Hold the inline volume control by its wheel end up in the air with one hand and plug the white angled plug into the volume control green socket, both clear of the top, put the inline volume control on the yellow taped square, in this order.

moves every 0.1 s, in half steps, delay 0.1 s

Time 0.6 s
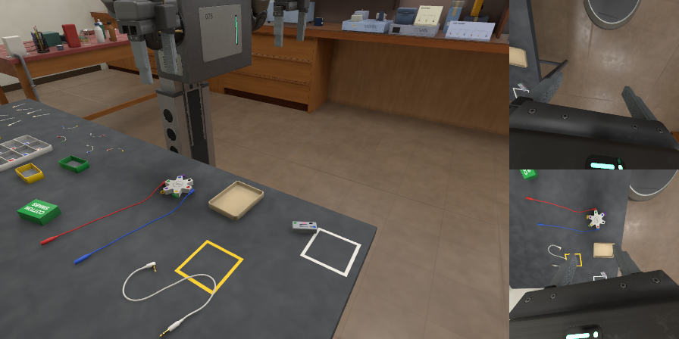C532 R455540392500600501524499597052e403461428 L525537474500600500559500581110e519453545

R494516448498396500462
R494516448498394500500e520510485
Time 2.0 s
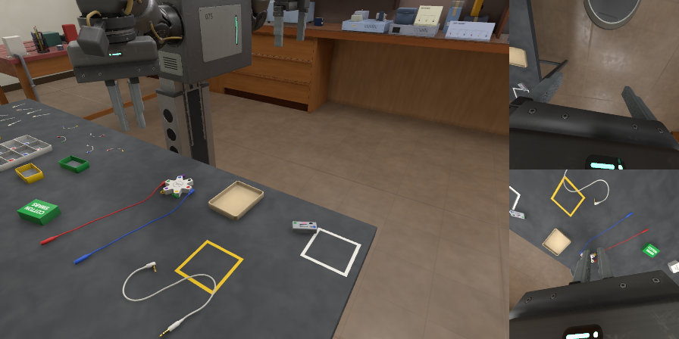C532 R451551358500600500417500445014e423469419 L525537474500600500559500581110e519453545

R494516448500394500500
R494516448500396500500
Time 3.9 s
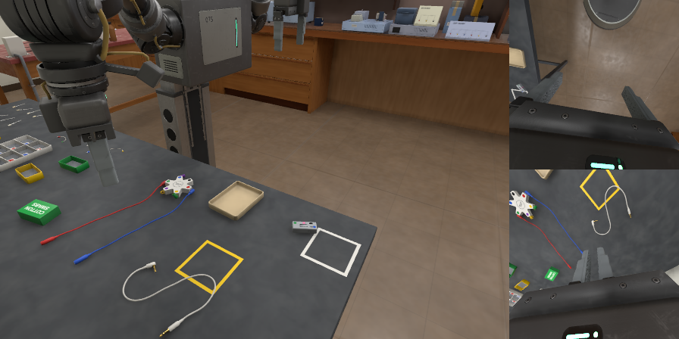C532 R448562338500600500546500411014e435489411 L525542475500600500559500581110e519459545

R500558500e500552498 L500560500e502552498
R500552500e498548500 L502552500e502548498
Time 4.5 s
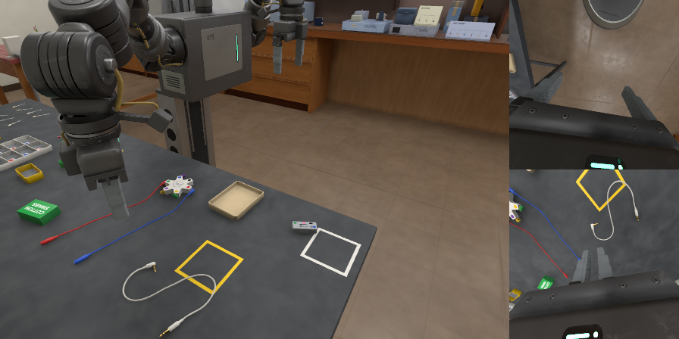C532 R448577338500600500546500411014e435503411 L525557474500600500559500581110e519473544

R500544500e500546500 L500544500e500546500
R500542500e500544500 L500544500e498546500
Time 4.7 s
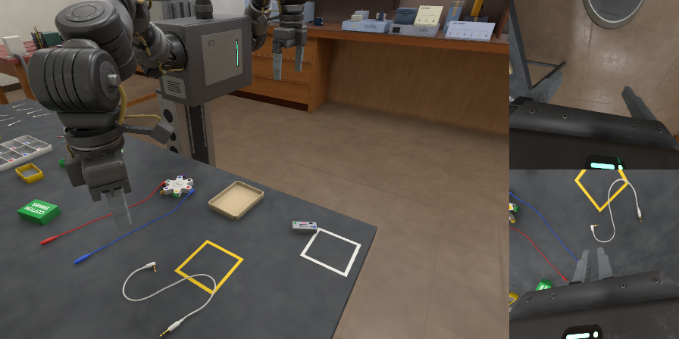C532 R448582337500600500546500411014e435507411 L525561474500600500559500581110e519477544

R502542500e500544502 L500542502e498546502
R500536502e500544502 L500536502e495544503
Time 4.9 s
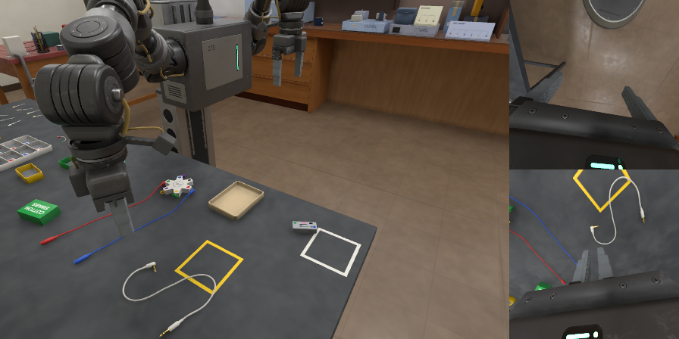C532 R448586337500600500546500411014e435511411 L525566474500600500559500581110e519482544

R500522502e500530502 L500522500e497532504
L500508500
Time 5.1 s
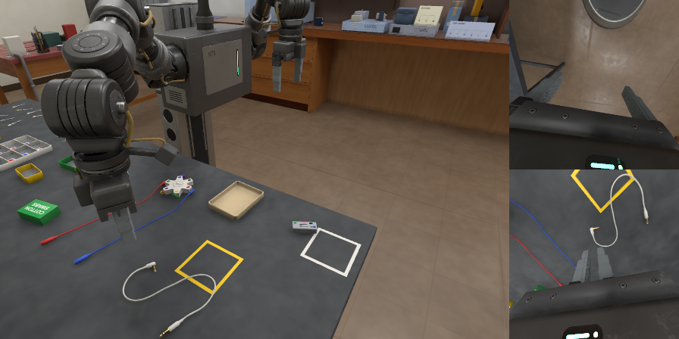C532 R448589337500600500546500411014e435515411 L525569474500600500559500581110e519485545

R500500500
hold
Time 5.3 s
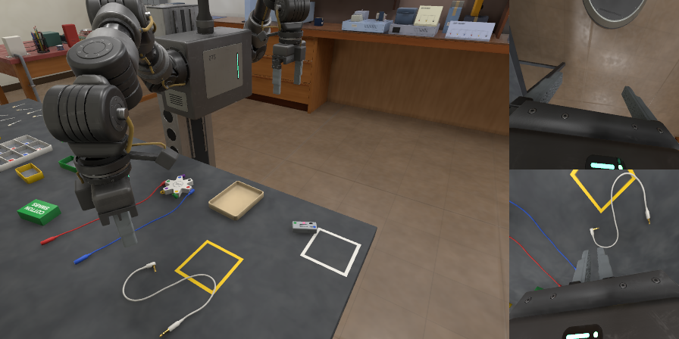C532 R448590337500600500546500411014e435515411 L525569474500600500559500581110e519486545

hold
hold
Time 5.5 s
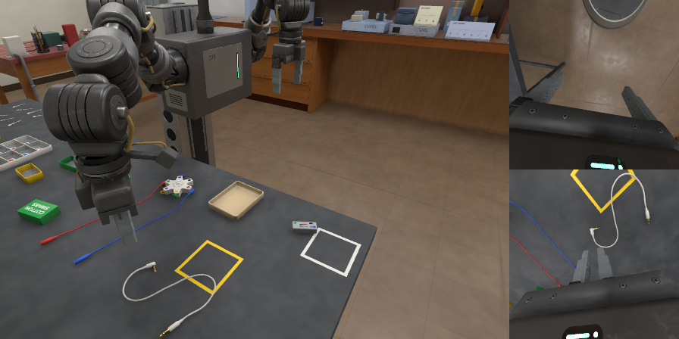C532 R448590337500600500546500411014e435515411 L525569474500600500559500581110e519486545

R500510500
R500520500
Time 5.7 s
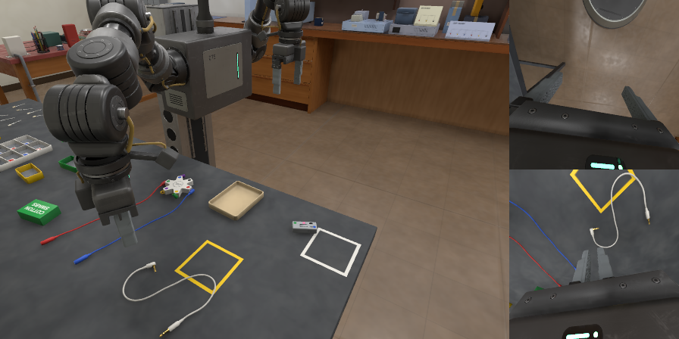C532 R448590337500600500546500411014e435515411 L525569474500600500559500581110e519486545

R500540502
R500554500
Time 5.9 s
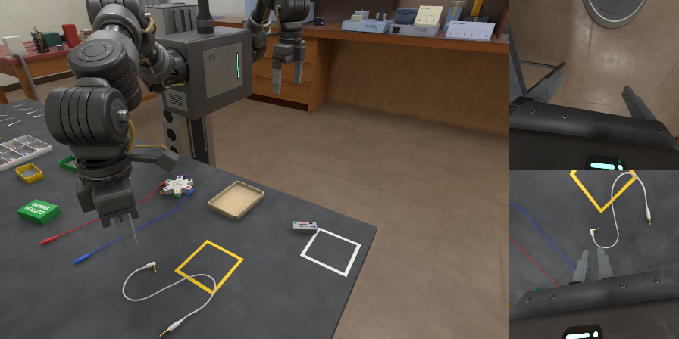C532 R448592337500600500546500411014e435516411 L525569475500600500559500581110e519486545

R500564500
R500562500
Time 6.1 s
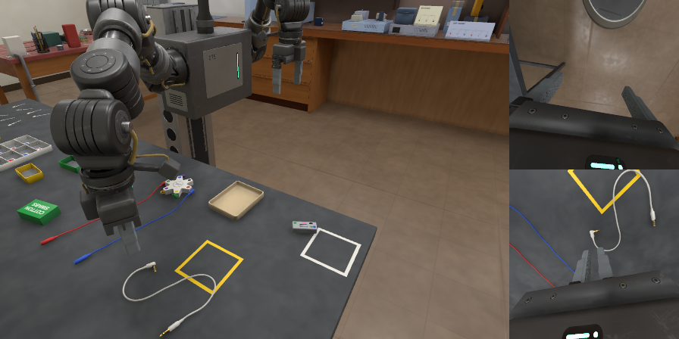C532 R448598337500600500546500411014e435519409 L525569474500600500559500581110e519486545

R502550500
R502534500
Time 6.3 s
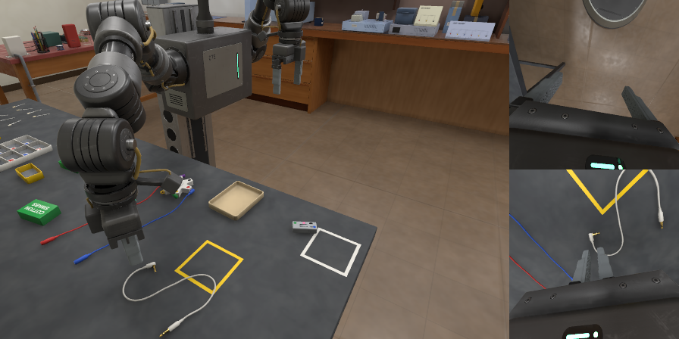C532 R448604337500600500546500411014e435521408 L525569474500600500559500581110e519486545

R500516500
hold
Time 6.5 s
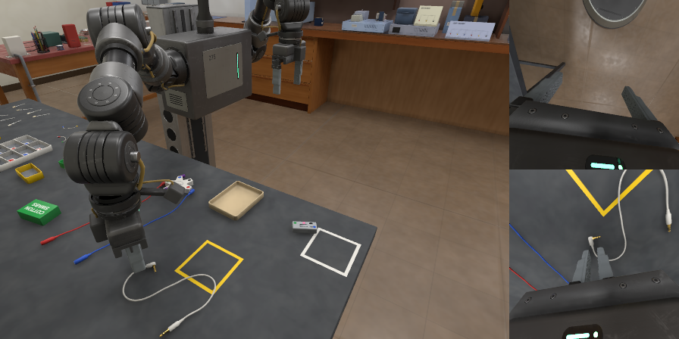C532 R449606337500600500546500411014e435522408 L525569474500600500559500581110e519486545

hold
hold
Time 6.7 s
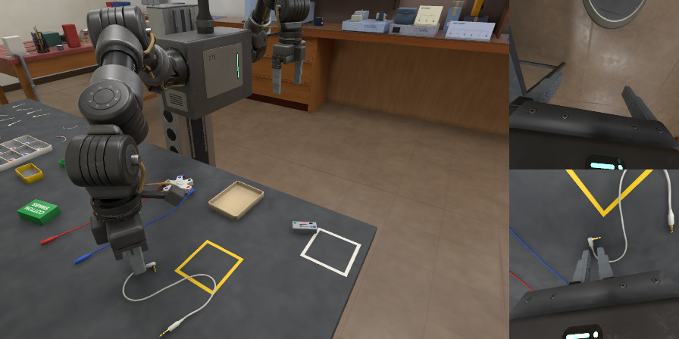C532 R448607337500600500546500411014e435522408 L525569474500600500559500581110e519486545

hold
R500502502
R500506502
R498510502
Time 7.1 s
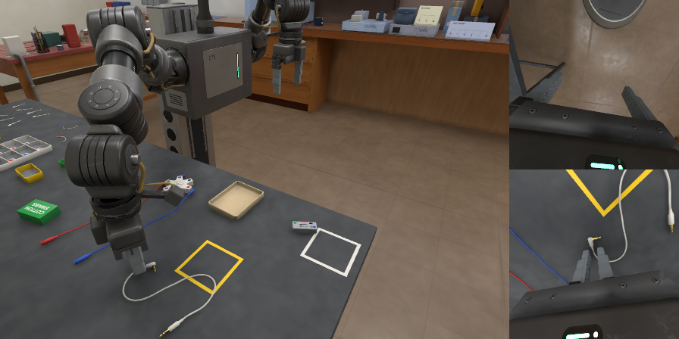C532 R448607337500600500546500411014e435522408 L525569474500600500559500581110e519486545

R498514502500500498500
R498512502
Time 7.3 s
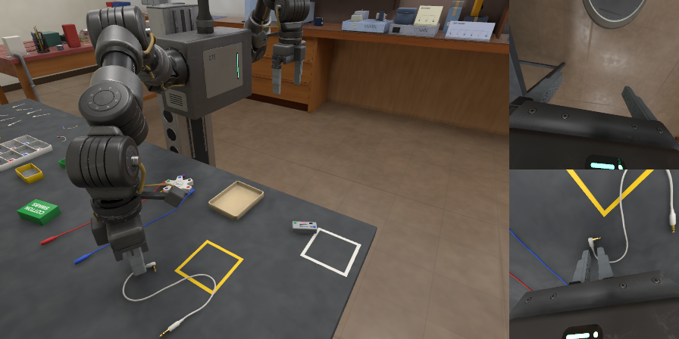C532 R448608337500600500546500411014e434522407 L525569474500600500559500581110e519486545

R500510502
hold
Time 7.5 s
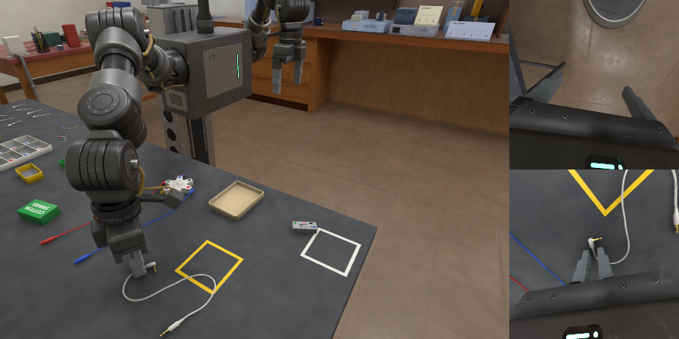C532 R448609338501600500546500411014e434523407 L525569474500600500559500581110e519486545

R502502500
hold
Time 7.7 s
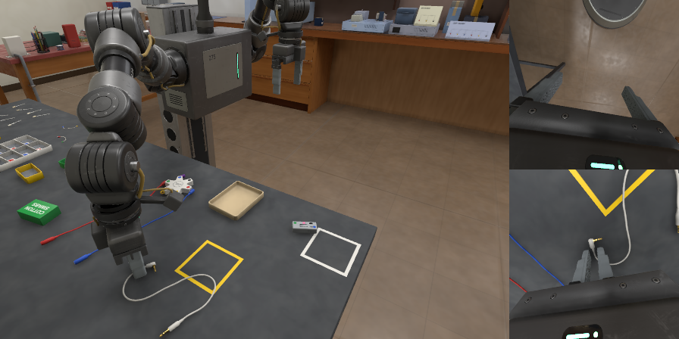C532 R448610338501600500546500411014e434523407 L525569474500600500559500581110e519486545

R500500500500500500486
hold
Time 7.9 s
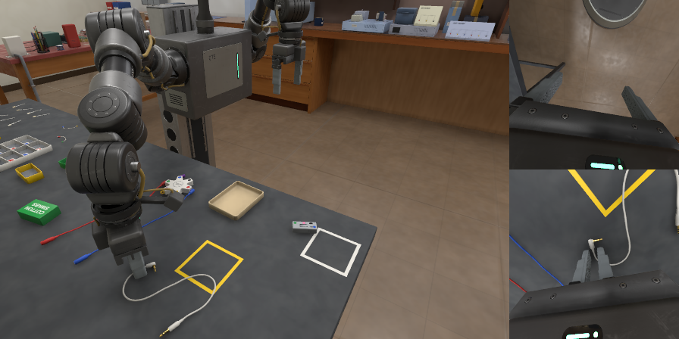C532 R448610338501600500546500411014e434523407 L525569474500600500559500581110e519486545

hold
hold
